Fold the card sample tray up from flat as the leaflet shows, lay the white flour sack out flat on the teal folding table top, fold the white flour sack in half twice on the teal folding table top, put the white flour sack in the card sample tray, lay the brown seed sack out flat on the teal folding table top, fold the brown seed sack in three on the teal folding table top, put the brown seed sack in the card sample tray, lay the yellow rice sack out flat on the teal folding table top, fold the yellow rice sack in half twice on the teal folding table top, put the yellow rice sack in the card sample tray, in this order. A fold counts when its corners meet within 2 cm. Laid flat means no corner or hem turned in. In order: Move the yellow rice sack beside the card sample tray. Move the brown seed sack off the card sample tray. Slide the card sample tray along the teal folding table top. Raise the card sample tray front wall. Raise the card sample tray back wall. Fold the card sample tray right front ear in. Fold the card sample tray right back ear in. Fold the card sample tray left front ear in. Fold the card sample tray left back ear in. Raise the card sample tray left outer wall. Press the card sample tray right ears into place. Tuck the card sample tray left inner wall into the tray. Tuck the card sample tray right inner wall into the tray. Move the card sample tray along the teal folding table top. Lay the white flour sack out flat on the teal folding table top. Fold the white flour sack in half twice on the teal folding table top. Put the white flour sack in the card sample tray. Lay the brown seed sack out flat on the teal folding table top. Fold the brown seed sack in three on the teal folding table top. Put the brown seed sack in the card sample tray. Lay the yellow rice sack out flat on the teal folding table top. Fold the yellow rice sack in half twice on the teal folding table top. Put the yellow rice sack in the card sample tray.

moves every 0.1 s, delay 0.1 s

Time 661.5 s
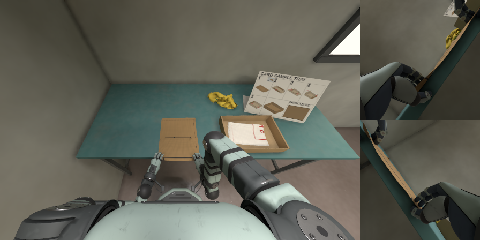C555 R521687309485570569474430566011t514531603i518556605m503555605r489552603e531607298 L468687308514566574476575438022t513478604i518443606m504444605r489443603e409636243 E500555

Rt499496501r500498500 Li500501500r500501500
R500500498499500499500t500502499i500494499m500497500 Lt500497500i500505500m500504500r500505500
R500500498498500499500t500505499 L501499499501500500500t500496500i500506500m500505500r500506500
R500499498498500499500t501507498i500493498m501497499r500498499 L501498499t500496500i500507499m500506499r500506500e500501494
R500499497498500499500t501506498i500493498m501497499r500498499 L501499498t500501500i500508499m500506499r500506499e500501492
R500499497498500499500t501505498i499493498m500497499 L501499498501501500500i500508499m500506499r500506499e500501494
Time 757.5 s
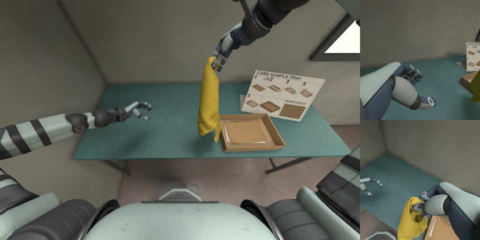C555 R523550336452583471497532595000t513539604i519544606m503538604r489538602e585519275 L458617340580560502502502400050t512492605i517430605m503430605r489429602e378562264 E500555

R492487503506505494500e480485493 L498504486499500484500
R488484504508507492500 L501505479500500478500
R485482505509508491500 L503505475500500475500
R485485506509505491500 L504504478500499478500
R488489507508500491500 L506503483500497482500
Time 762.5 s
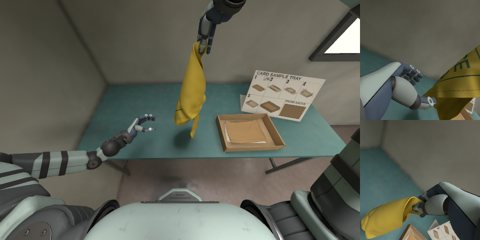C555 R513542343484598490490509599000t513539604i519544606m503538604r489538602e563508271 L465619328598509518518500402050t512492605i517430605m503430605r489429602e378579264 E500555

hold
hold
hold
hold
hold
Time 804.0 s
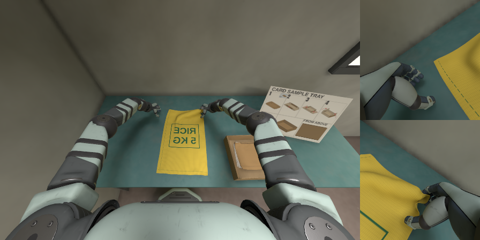C555 R538671384466593487500514599044t513510604i518568606m503568606r489568602e568588305 L456672384534593487501486401046t512489604i518431606m503431605r489432602e429592303 E500555

R520465495501498500500 L480464495501502500500
R519465485505493498500 L482464485505507502500
R517469473509488497500e544476481 L483469473509512503500e451480481
R515472463512483496500e548480473 L484473463512517504500e448486471
R514475457514480495500e545483468 L486476457514520505500
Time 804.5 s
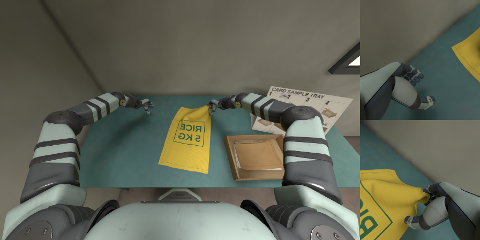C555 R548655376470595492487504599045t513511604i518568605m503568606r489569602e587574300 L445656376530595492489495401046t512489604i518431606m503431605r489432602e407579297 E500555

R514478455515479495500 L487478455515521505500
R512480458514481496500i500500501 L488480458514519504500
R507488474508488498500 L493488473508512503500
R502496491502495499500 L498496491502505501500
Ri500499500
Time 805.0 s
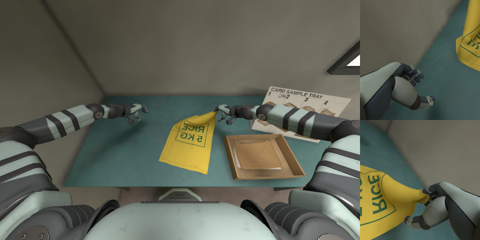C555 R554646360478597506458485590045t513511604i518569606m503568606r489569602e608567284 L440647359521598506459514410046t512489604i518431606m503431605r489432602e386573280 E500555

hold
hold
hold
L500497496
L500497496
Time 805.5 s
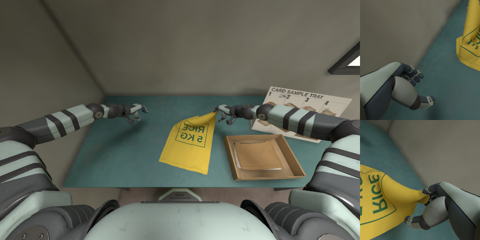C555 R554646359478598505457486589045t513511604i518568606m503568606r489569602e608567283 L440647358521598505459514410046t512489604i518431606m503431605r489432602e386573279 E500555

hold
hold
R500499499
hold
L501500496
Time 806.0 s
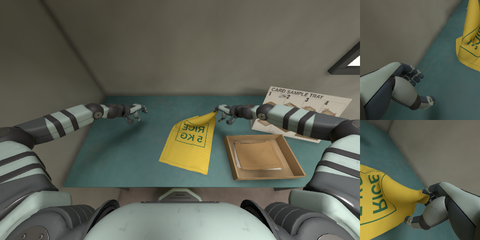C555 R554646359478598505457486589045t513511604i518568606m503568606r489569602e608567283 L440647358521598505459514410046t512489604i518431606m503431605r489432602e386573278 E500555

L509507483499501502500
L519515469498503505500
L524519462497504506500e501506501
L525519460497503506500e502509502
L525519460497503506500
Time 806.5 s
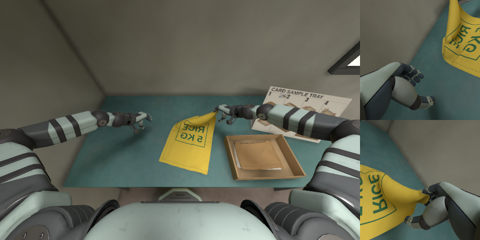C555 R554646359478598505457486589045t513511604i518568606m503568606r489569602e608567283 L448653345515599501454507411046t512489604i518431606m503431605r489432602e385574278 E500555

L525519460497504506500
L525520461497504506500
L525520460496504506500
L525520460496504506500
L525520460497503506500
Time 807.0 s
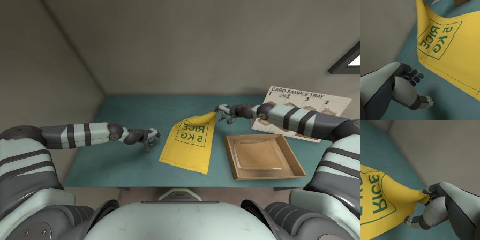C555 R554646359478598505457486589045t513511604i518568606m503568606r489569602e608567283 L462664323503600494448496415046t512489604i518431606m503431605r489432602e389577283 E500555

L524519461497503506500e522514519
L523519462497504506500e526518518
L517520473498503505500
L509522485
L503522493
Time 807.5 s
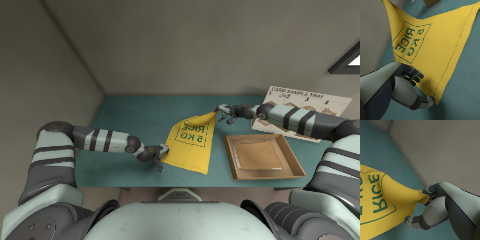C555 R554646359478597505458486589045t513511604i518568606m503568606r489569602e608567283 L473675306492599489444487418046t512489604i518431606m503431605r489432602e400585292 E500555

R498499499 L500521496
R495500501499502500500 L497513490500498500500
R491502504498504501500 L496504481500496500500
R489503506497504501500 L495500476500496500500e493508492
R489504506497504501500 L495500476500496500500
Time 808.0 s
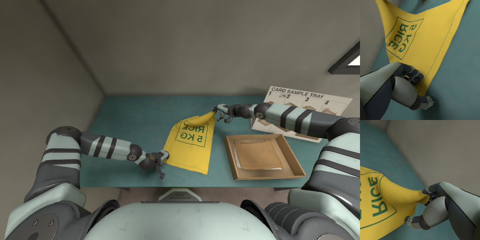C555 R552646361477597504461488591045t513511604i518568606m503568606r489569602e606567285 L472682300492599489447486416046t512489604i518431606m503431605r489432602e402592291 E500555

R489503506498504501500 L495500476500495500500
R490503507498505501500 L495500475500495500500
R490503507497505501500 L495500475500495500500
R490503506497504500500 L495500476500496500500e493508490
R490503506497504500500 L496500475500496499500e494509490
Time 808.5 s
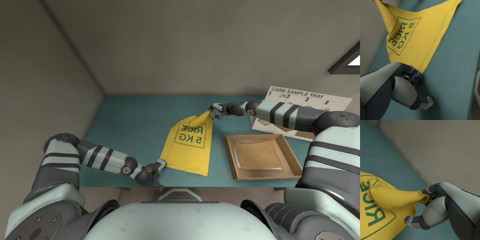C555 R546649365476597500469492595045t513511604i518568606m503568606r489569602e601568291 L470682287493599488454486412046t512489604i518431606m503431605r489432602e399596287 E500555

R490503506498504501500 L495499476500495499500
R493502503499503501500 L495490486500497500500
L497481497
L499478502
L498481507e502487509
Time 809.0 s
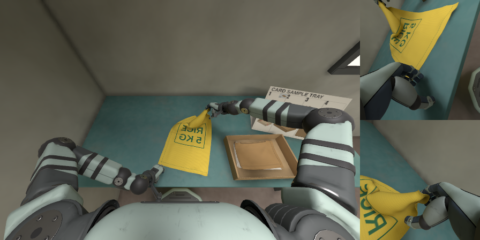C555 R543650367475597499474495596045t513511604i518568606m503568606r489569602e597569294 L469677280494599488458486410046t512489604i518431606m503431605r489432602e396597284 E500555

L496484511e513481520
L493484519e513473521
L491487533500498501500
L489490545500497500500
L489490550500497500500
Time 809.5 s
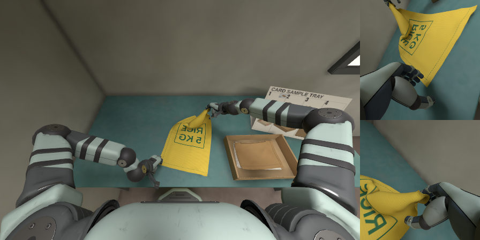C555 R543650367475597499474495596045t513511604i518568606m503568606r489569602e596569294 L466669292494599488460486409046t512489604i518431606m503431605r489432602e398586290 E500555

L489489550500498500500
L490488551500498500500e496484499
L491488550500497500500e499490500
L490489549500497500500
L491490543501498500500
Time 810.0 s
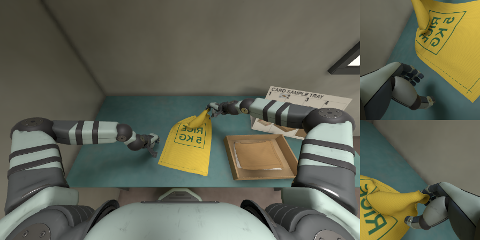C555 R543650367475597499474494596045t513511604i518568606m503568606r489569602e597569294 L460663320495599486465486407046t512489604i518431606m503431605r489432602e395576289 E500555

L495493525
hold
hold
hold
hold
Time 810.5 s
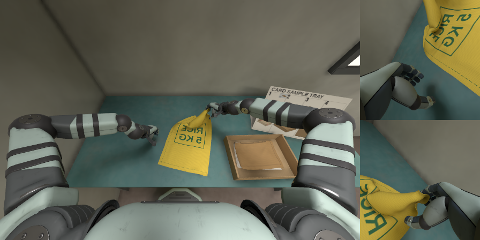C555 R543650367475597499474494596045t513511604i518568606m503568606r489569602e597569294 L458661329496599487466486407046t512489604i518431606m503431605r489432602e396573290 E500555

R500500500 L500501499
R500501501 L500502501
hold
hold
hold
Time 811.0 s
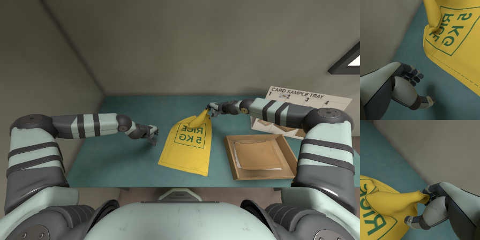C555 R543651367475597499474495596045t513511604i518568606m503568606r489569602e597569294 L458662330496599487467486407046t512489604i518431606m503431605r489432602e396574290 E500555

hold
hold
hold
hold
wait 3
L509508481500501500500
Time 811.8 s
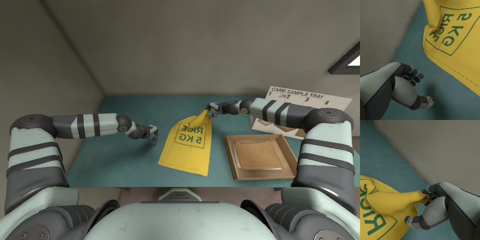C555 R543651367475597499474494596045t513511604i518568606m503568606r489569602e597569294 L458662330496599487466486407046t512489604i518431606m503431605r489432602e396574290 E500555

L519516464500503500500
R500499499 L523519458500503500500
L522519458500503500500e513521507
L521519458500504500500e514523506
L520519461500503500500e516524507
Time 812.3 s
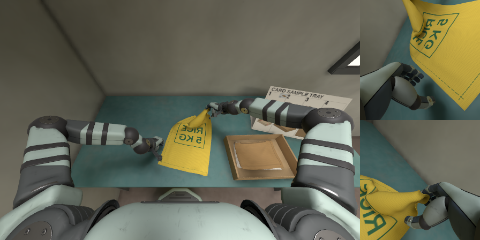C555 R543650368475597499474494596045t513511604i518568606m503568606r489569602e596569294 L467670313495599487462486408046t512489604i518431606m503431605r489432602e401581293 E500555

L514520472500502500500
L507521485
L503522494
L500521496
L497512491
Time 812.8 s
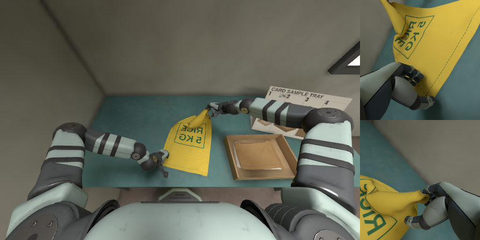C555 R543650368475597499474494596045t513511604i518568606m503568606r489569602e596569294 L474681301494599488459486410046t512489604i518431606m503431605r489432602e406591294 E500555

L494505482
L493505476e492508492
L492505476i500502500
L492505475
L492505476i500503500
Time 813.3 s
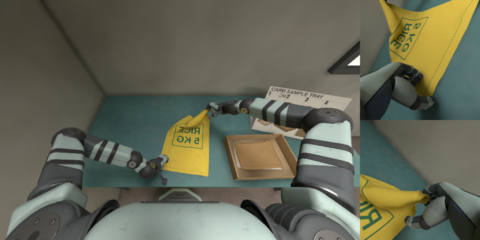C555 R543651368475597499474494596045t513511604i518568606m503568606r489569602e596569295 L472683294495599489459488409046t512489604i518430605m503431605r489432602e403595291 E500555

L492505476
L492505475i500503500
L492505475e499506497
L492503477m500500501e501505499
L493492485e494496497
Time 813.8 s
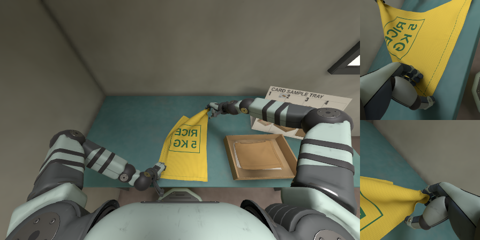C555 R543651368475597499474494596045t513511604i518568606m503568606r489569602e596569295 L470683283495599489459488410045t512489604i517431605m503432605r489432602e402596290 E500555

L496480496498500500500i501502501e487485496
L498475504i500500501e491479501
L496477508500500500500i500499500e504476511
L495481515m500500499e511470516
L493485531e503466509
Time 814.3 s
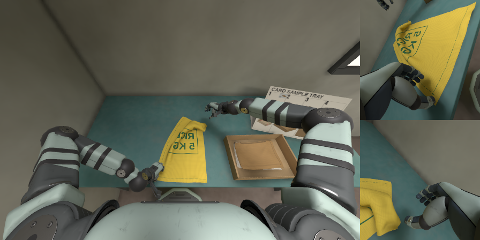C555 R543650368475597499474494596045t513511604i518568606m503568606r489569602e597569294 L469674282495599488459487410045t512489604i518433606m503432606r489432602e401589291 E500555

L491487545500501501500i500499500e494468499
L491488551e491473497
L491489552e493478497
L492489552e497483497
L493488552
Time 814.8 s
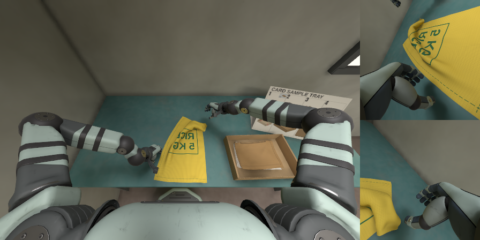C555 R543651368475597499474494596045t513511604i518568606m503568606r489569602e597569294 L464667306494599487458486410045t512489604i518432605m503432605r489432602e399574292 E500555

L493488552
L493490545
L496494524
L499497506
hold
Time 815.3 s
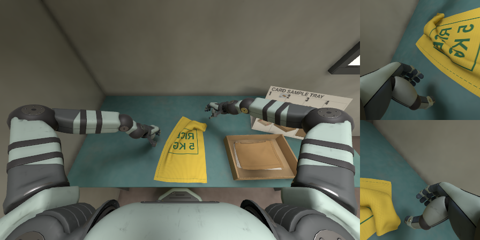C555 R543650367475597499474495596045t513511604i518568606m503568606r489569602e596569294 L460662330494599487458486410045t512489604i518432605m503432605r489432602e400567293 E500555

hold
R499507495498500497500t500498501i500502500m500502500r500502500 L513505512500502500500t500502500i500498500m500498500r500497500
R499514492497499494500t500494501i500506500m500506500r500506500 L527509526500503501500t500506500i500494500m500494500r500494500
R499517492497499493500t500491500i500509500m500509500r500509500 L533510532499504501500t500509500i500491500m500491500r500491500
R500517491496500493500t500490500i500510500m500511500r500510500 L533510532499504500500t500511500i500490500m500490500r500490500e537513519
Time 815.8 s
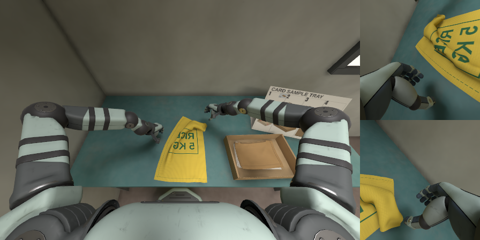C555 R543653366479598496473498596049t513508605i518570606m503570606r489571602e595569296 L466663336493599487456486411049t512491604i518430605m503429605r489429602e408568298 E500555

R499516490496500493500 L533510531500504500500e538515516
R498515490497500493500 L531510529500504500500e539516513
R498516490497500493500 L531509530500504500500
R498516490496499493500 L531509531500504501500
R498517491496499493500 L532510532500504501500
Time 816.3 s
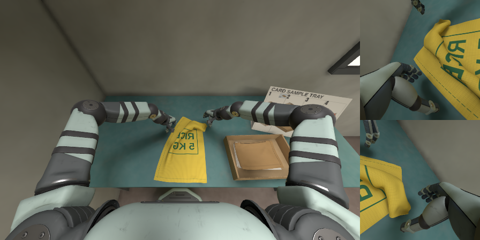C555 R543663361492599490473508596070t513498605i518580606m503581606r489581602e590571299 L483670354492599486450483415070t512502604i518420606m503420605r489419602e429576306 E500555

R498517491497500493500e488509507 L531511531500504500500
R499517492497500494500 L526511526501503500500
R498517493498500495500 L519511520501502500500
R498518495 L510512511501501500500
R499519497 L502514502
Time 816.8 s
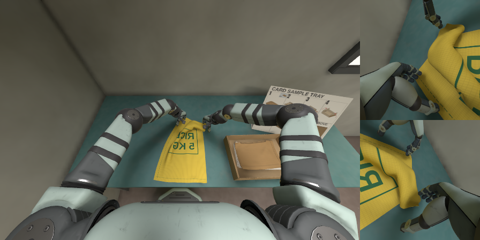C555 R542672357504599484474517595070t513498605i518580606m503581606r489581602e583574302 L498676369490598485444482419070t512502604i518420606m503420605r489419602e456587305 E500555

R499520499 L498516499
R498518500500500500500 L496514499
R496511507 L488508501500497500500
R495505514499501500500 L478506501499493501500
R494505518499502500500 L471506504499490501500i499499500m500499501
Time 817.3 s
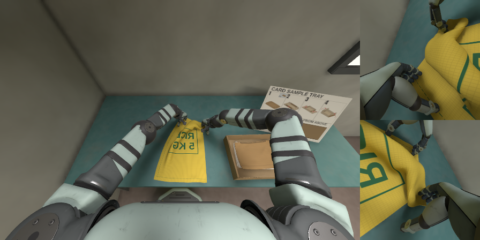C555 R542681359504599484474516595068t513498605i518580606m503579605r489581602e579580305 L498682372491599486445484418070t512502604i518420605m503420605r489419602e464597302 E500555

R494505518499502500500i500501499 L470506505499490501500
R494505517499502499500i500502499m500504500 L471506504498491501500
R494505516498502499500i500503499m500505500 L472505503498490501500i499501500
R494505514498502500500m500506501 L472505502498490501500
R493505513498503500500i500503500m500507501 L473505502497490501500i499502500
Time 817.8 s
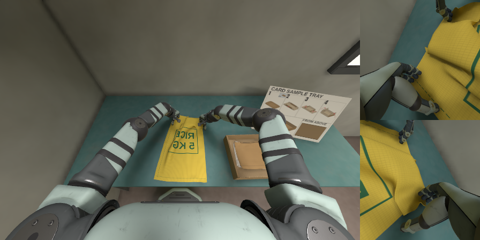C555 R539681369504599485478516596067t513498605i518579605m503577605r489581602e570584307 L485682376494599486459485410071t512502604i518418605m504420605r489419602e455595305 E500555

R493505512498503499500i500503500 L474505501497490501500m498499502
R493505511498502499500m500508501 L475505501498490501500
R493506511498502500500 L475506501498491501500
R493506510498502500500m500508501 L475506501497491501500i501500500
R493506509498503499500m500509501 L475506500497490501500m498498501
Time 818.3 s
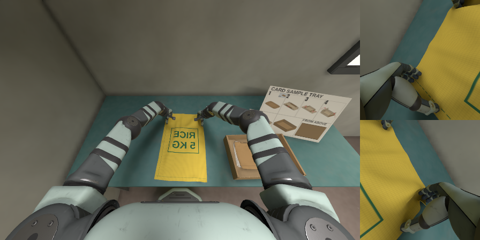C555 R535681377503599485482516597069t513498605i518581605m503578605r489581602e560588309 L474682379497599486475485404070t512502604i517420605m504420605r489419602e450594306 E500555

R493504508 L477504499497490501500m498497501
R496495503498501500500 L482495497
R500485497i500499500m500508500 L489485495e482477505
R506476490500499501500m500503500e529476502 L491476490500500499500
R509471481502497503500m500496499 L489472481502503497500m501501499
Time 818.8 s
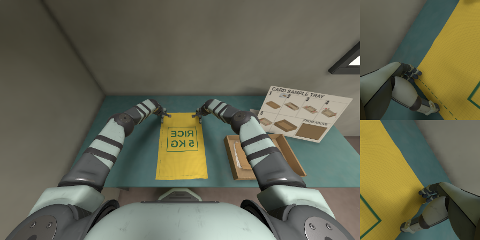C555 R533679379503599483485517597074t513498605i518582605m503587606r489581602e556588307 L465680378498599483486483402071t512502604i518420605m502418606r489419602e443590305 E500555

R513471471504495505500m500494500 L483473471504505495500m501502499
R515473466505493507500m500494500 L478475466505507494500
R516475463505491507500 L475477464505508493500
R516476463505491507500 L476478465505509493500
R516476464505492508500e547489470 L476479464505509493500
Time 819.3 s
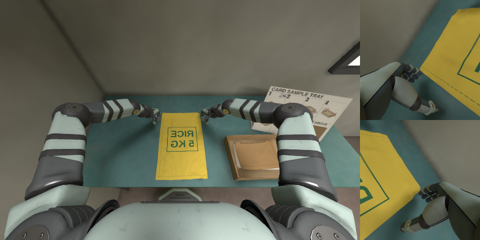C555 R540665366495599491474507596070t513498605i518581605m504581605r489581602e585573302 L456666364505599491475493403070t512502604i518420605m503419605r489419602e412573300 E500555

R517476464505492508500e545493465 L476478464505508492500e451493463
R518475463505491508500e541495462 L475478464506508492500
R516476465505491507500e537497459 L476479465506508493500
R510484478504495505500e522499473 L485486477503506495500
R503495492 L495496492
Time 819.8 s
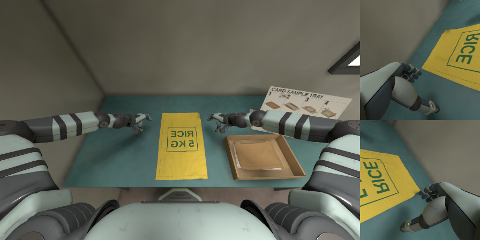C555 R549651347482598500458493591070t513498605i518581605m504581605r489581602e609568282 L443655346518598501460508409070t512502604i518420605m503419605r489419602e386569279 E500555

hold
L500502502
hold
hold
R501498496 L499498496
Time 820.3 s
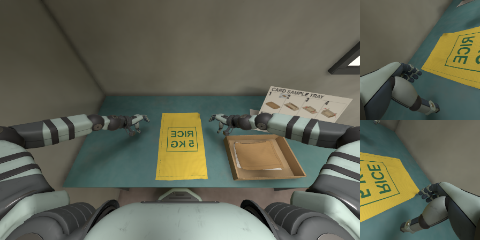C555 R549651345480598500458491590070t513498605i518581605m504581605r489581602e611568279 L442654344520598500458508410070t512502604i518420605m503419605r489419602e384569276 E500555

R501499496 L499497497
hold
hold
hold
hold
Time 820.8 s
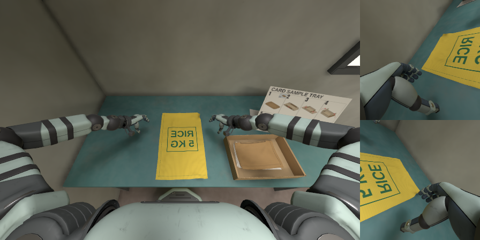C555 R550651345480598501458491590070t513498605i518581605m504581605r489581602e612568279 L442653344520598500458509410070t512502604i518420605m503419605r489419602e384568276 E500555

R491510514497504496500t500497500i500503500m500503500r500504500
R483522531494508493500t500495499i500505500m500505500r500505500
R479527539493509492500
R479527538494509492500i500501500r500502500
R479526536494509492500t500499500
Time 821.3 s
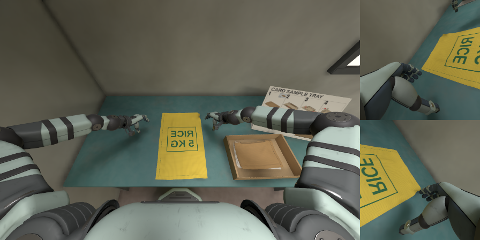C555 R544659356488599494466501594079t512494604i518586605m504585605r489585602e598569293 L442653344519598500458508410070t512502604i518420605m503419605r489419602e384568276 E500555

R480526535494509491500
R482524533495509492500
R484523529495508493500
R489521521497506495500
R496518511
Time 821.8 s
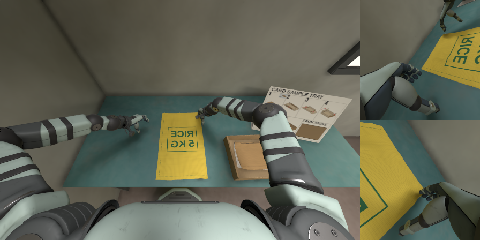C555 R534673374501599483483516597080t512493604i518585605m504585605r489586602e566580308 L442653343520598500458509410070t512502604i518420605m503419605r489419602e384568276 E500555

R502517504
R503517501
R503512501
R502504503
R503503502
